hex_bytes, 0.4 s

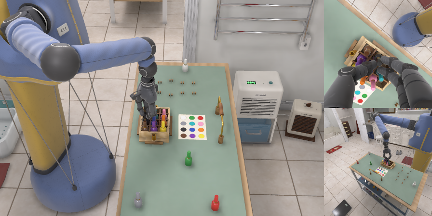R -69 1203 1346, -4 100 6, -52 -8 85, 3, tips 0 -13 176, 15 16 178, -15 9 176. Base. Camera 1309, 0 66 75, 100 0 0

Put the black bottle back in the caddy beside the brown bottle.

8047F488C800800800FFF800800800800800800800800800800800800
